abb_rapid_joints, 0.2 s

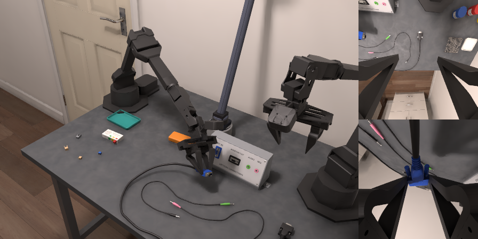R joints 73 33 83 -39 18 19, 287 126 84, 41 66 -63, -91 22 -35, 33. L joints 26 -17 90 -5 108 25, 293 372 314, 1 9 -100, -1 100 9, 66. Camera 977 556 844, -65 -50 -57, -61 79 0
T_ROB_R: MoveAbsJ [72.6,33.3,82.8,-38.7,17.7,19.1], vmax, fine, tool0;
T_ROB_R: g_MoveTo 32.8;
T_ROB_L: MoveAbsJ [26.5,-16.8,90.4,-4.9,108.0,25.3], vmax, fine, tool0;
T_ROB_L: g_MoveTo 66.0;

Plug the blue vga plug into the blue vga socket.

T_ROB_R: MoveAbsJ [71.9,32.1,85.7,-42.1,12.8,15.0], vmax, fine, tool0;
T_ROB_R: g_MoveTo 22.8;
